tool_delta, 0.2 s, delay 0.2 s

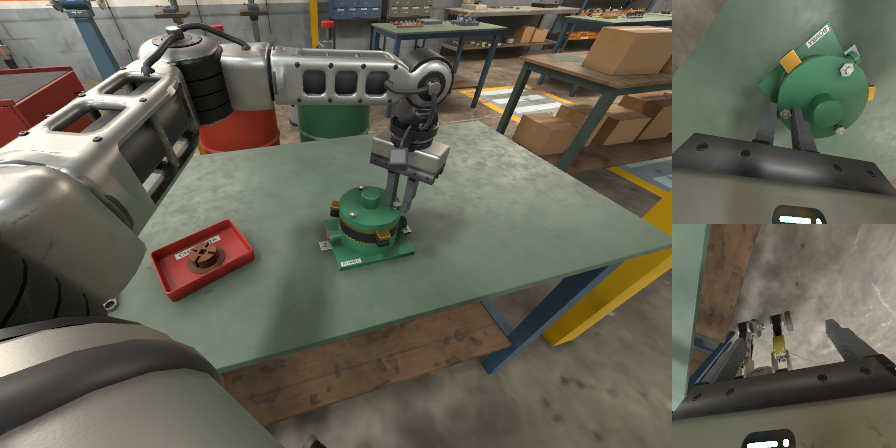R 347 204 46, 0 100 0, 83 0 -56, 110. L 116 310 391, 0 100 0, -80 0 60, 20. Base. Head 34 43. Camera 1271, 0 68 73, 100 0 0

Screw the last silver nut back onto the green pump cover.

L500500500499500393500 B500500500
